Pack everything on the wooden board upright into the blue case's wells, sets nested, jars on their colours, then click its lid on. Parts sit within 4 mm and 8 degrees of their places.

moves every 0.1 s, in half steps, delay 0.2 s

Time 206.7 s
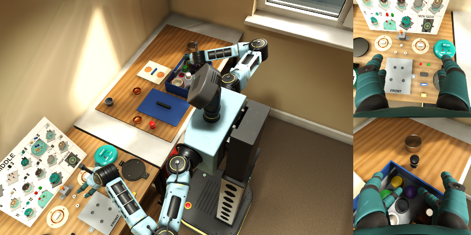C555 R506803570492571570599500512112t519434631i519566632m481519631r481470631e585751522 L391776366444579525541500591112t519566631i519434631m481434631r481566631e473748297

R466438441484480497500
R449468415478476495500
R438494397473474493500
R433508388467472492500
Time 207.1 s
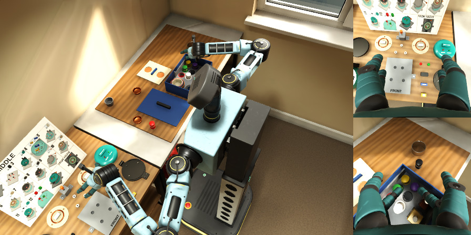C555 R502790563487575565598500520112t519434631i519566632m481519631r481470631e586751521 L391776366444579525541500591112t519566631i519434631m481434631r481566631e473748297

R431512388466470489500
R431514386466468487500
R431516386471466487500
R430516383475466488500
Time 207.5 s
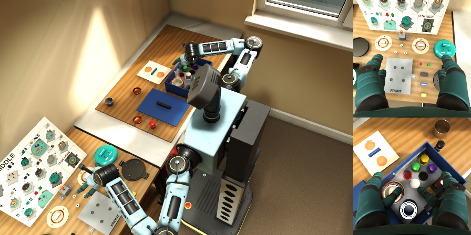C555 R490791544482586548593500537112t519434631i519566632m481519631r481470631e577751527 L391776366444579525541500591112t519566631i519434631m481434631r481566631e473748297

R431516381482466492500e402504532 Le499500502
R431516380489466494500e398500524
R431516380499466502500
R431516380508464509500
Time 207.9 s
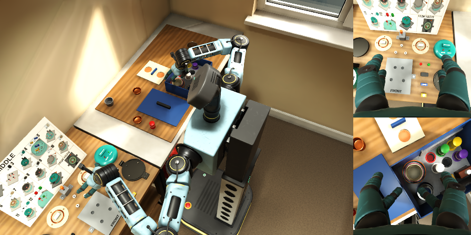C555 R478794523480593532584499555112t519434631i519566632m481519631r481470631e562753533 L391777366444579525541500591112t519566631i519434631m481434631r481566631e473748297

R431518380514464515500
R433518380519466521500
R435518381519468525500
R435518381520468529500
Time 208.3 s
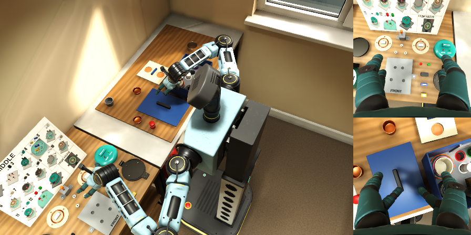C555 R467796505471591531572499570112t519434631i519566632m481519631r481470631e542754536 L391777366444579525541500591112t519566631i519434631m481434631r481566631e473748297

R435516381519468531500
R435516381518470531500e376516448
R439516388513474525500
R445514401509476519500
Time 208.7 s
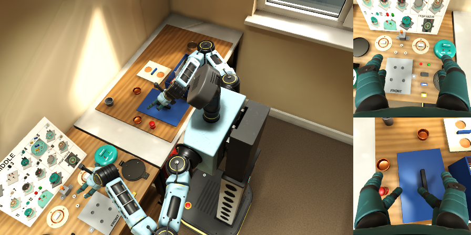C555 R453799482449579535556499583112t519434631i519566632m481519631r481470631e520757531 L391777365444579525541500591112t519566631i519434631m481434631r481566631e473748297

R457510423505482512500
R473508447502488507500
R486506470
R495502488499496502500
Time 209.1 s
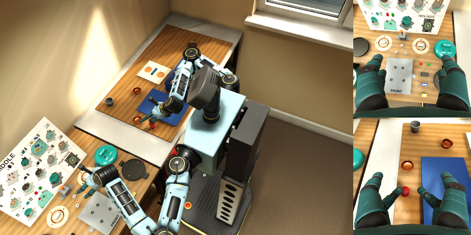C555 R444801466438571532545499589112t519434631i519566632m481519631r481470631e503759522 L391777365444579525541500591112t519566631i519434631m481434631r481566631e473748297

hold
hold
hold
hold
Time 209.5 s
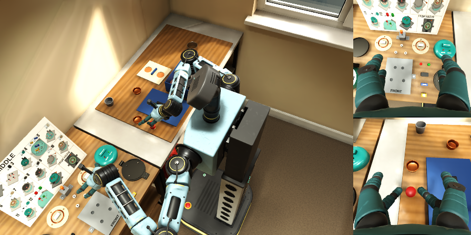C555 R442802463436571531543499590112t519434631i519566632m481519631r481470631e500760519 L391777365444579525541500591112t519566631i519434631m481434631r481566631e473748297

hold
R503500503
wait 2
R504500501
hold
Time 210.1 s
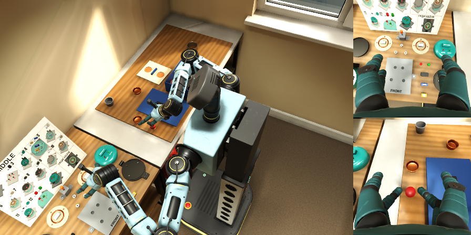C555 R442802464436571530543500590112t519434631i519566632m481519631r481470631e500760520 L391777365444579525541500591112t519566631i519434631m481434631r481566631e473748297

hold
Rt500498498i500502498m500503500r500496500
Rt500504501i500493502
Rt500512504
Ri500493502
Rt500512503i500493502
Rt500512502i500493502
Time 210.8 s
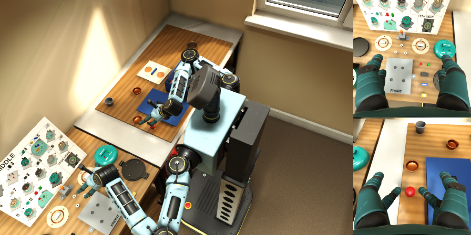C555 R442802464436571530543500590107t519438632i519562632m481522631r481467631e500760520 L391777365444579525541500591112t519566631i519434631m481434631r481566631e473748297

Rt500512502i500493502
Rt500512501i500493501
Rt500512500i500493501
Rt500512500i500493501
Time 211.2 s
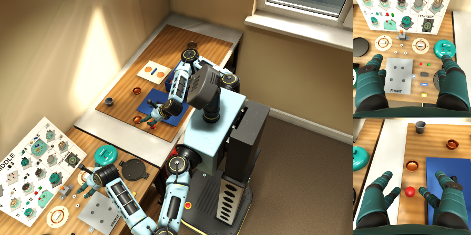C555 R442802464436571530543500590087t519452636i519555634m481522631r481467631e500760520 L391777365444579525541500591112t519566631i519434631m481434631r481566631e473748297

Rt500512499i500493501
Rt500512499i500493501
Rt500512498i500493501
R502502501t500512498i500494500
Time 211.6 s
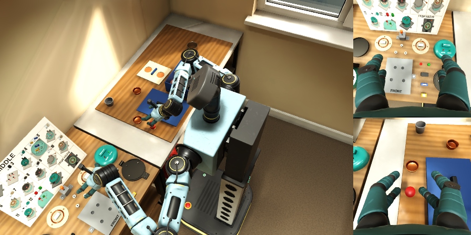C555 R442802464436571530543500590061t519469636i519546636m481522631r481467631e500760520 L391777365444579525541500591112t519566631i519434631m481434631r481566631e473748297

R502520501t500512497
R502538501t500511497i500497500
R502548501499500502500t500511496i500497500
R503548499t500511496i500497500
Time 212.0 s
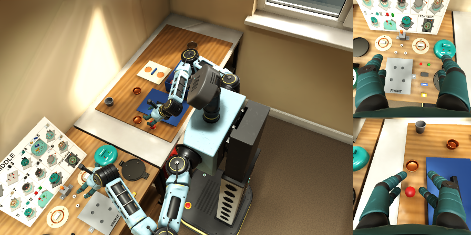C555 R442803464436571530543500590039t519484634i519539636m481522631r481467631e500760520 L391777365444579525541500591112t519566631i519434631m481434631r481566631e473748297

R504542499t500510495
R504532499i500498499
R504520501
Ri500498499
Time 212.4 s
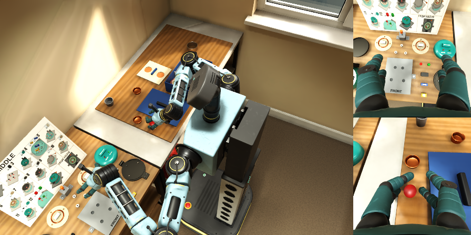C555 R442811463436570530543500590022t519498629i519536636m481522631r481466631e500764519 L391777365444579525541500591112t519566631i519434631m481434631r481566631e473748297

Ri500497500
Ri500497499
Ri500497499
Ri500502499m500497501r500505500
Ri500497499
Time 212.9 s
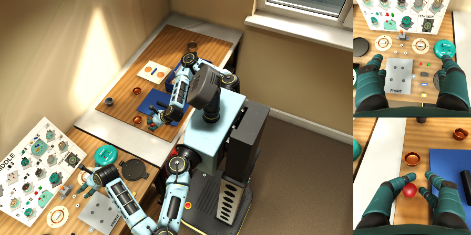C555 R442814464436570530543500590015t519501627i519532635m481522631r481466631e500765519 L391777365444579525541500591112t519566631i519434631m481434631r481566631e473748297

hold
Ri500496499m500497500r500504500
Ri500496499m500496500r500504500
Rr500504500
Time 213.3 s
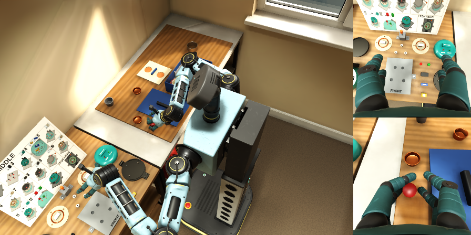C555 R442814464436570530543500590013t519501627i519530634m481520632r481471631e500765519 L391777365444579525541500591112t519566631i519434631m481434631r481566631e473748297

Ri500497499m500496500r500504500
Ri500497499r500504500
Rm500496500
Ri500497499m500495499
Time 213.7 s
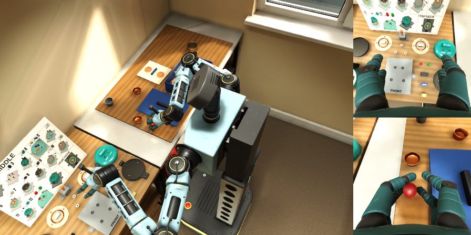C555 R442814464436570530543500590010t519501627i519527633m481517632r481473631e500765519 L391777365444579525541500591112t519566631i519434631m481434631r481566631e473748297

hold
Ri500498499m500496499
Ri500498499
hold
R502494501
R502466501499502497500
R502432501497506495500
R505398506493510489500
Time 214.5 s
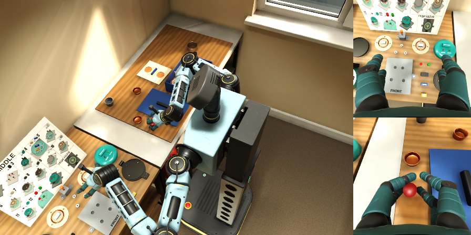C555 R442814464436570530543500590006t519501627i519523631m481517633r481473632e500765519 L391777365444579525541500591112t519566631i519434631m481434631r481566631e473748297

R507382517491512482500e501434509
R518386541487514475500e526422525 Le500496500
R531402568484516472500e551432537
R543432596481518469500
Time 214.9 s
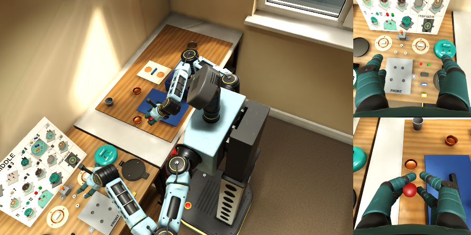C555 R443799465442575531547500588005t519501627i519522631m481517633r481473632e500759520 L391777365444579525541500591112t519566631i519434631m481434631r481566631e473748297

R550460612481518469500
R553482624480518471500
R554494626483520476500
R556498627488520484500
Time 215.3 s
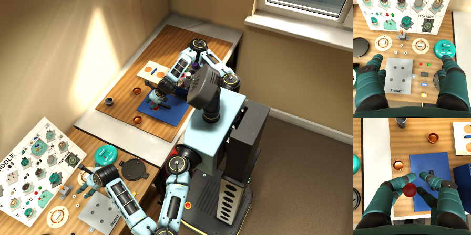C555 R449786479459587527555500583005t519501627i519522631m481517633r481473632e512750528 L391777365444579526541500591112t519566631i519434631m481434631r481566631e473748297

R559500624494520492500
R559500624502520501500
R559500624508520507500
R560500622517520514500
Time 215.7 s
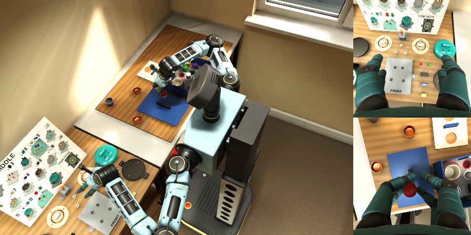C555 R458785500472593523564501577005t519501627i519522631m481517633r481473632e532751535 L391777365444579526541500591112t519566631i519434631m481434631r481566631e473748297

R560502622521520519500
R561502620526520523500
R561502620528518524500
R559500619531518522500
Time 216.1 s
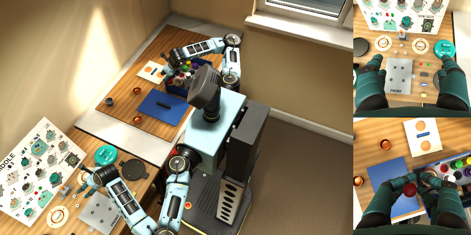C555 R467785519469590531572501570005t519501627i519522631m481517633r481473632e554752535 L391777366444579526541500591112t519566631i519434631m481434631r481566631e473748297

R557502617527516519500
R551508602522514515500
R542514585517512512500
R527522555
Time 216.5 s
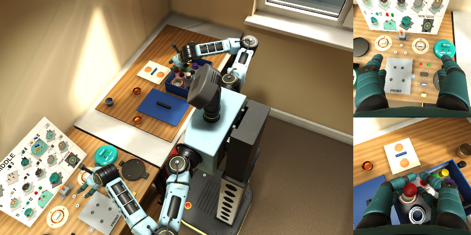C555 R478786544461577550580501560005t519501627i519522631m481517633r481473632e574751528 L391776366444579525541500591112t519566631i519434631m481434631r481566631e473748297

R516528530505506504500
R507522511
R501512503502502501500
R501502498
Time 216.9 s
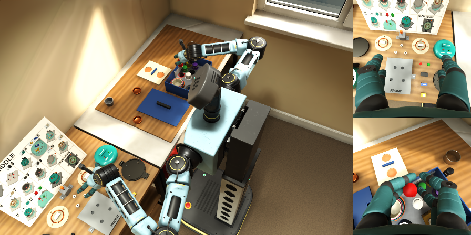C555 R484789555460571558583501556005t519501627i519522631m481517633r481473632e582750524 L391776366444579525541500591112t519566631i519434631m481434631r481566631e473748297

hold
hold
hold
hold
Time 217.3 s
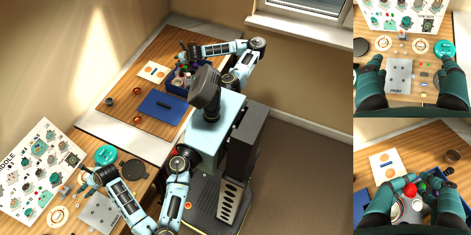C555 R484791556461571559583500555005t519501627i519522631m481517633r481473632e582750524 L391776366444579525541500591112t519566631i519434631m481434631r481566631e473748297

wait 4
R501512496
R501528496
R501546496
R503558499
R503564499
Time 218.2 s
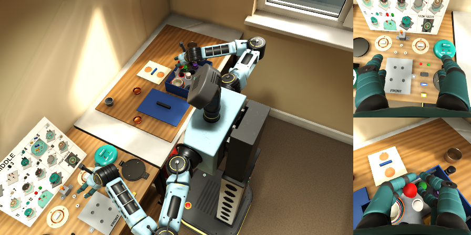C555 R484793556461571559583500555005t519501627i519522631m481517633r481473632e581750524 L391776366444579525541500591112t519566631i519434631m481434631r481566631e473748297

R503562499
R503552499
R503540499
R503532499
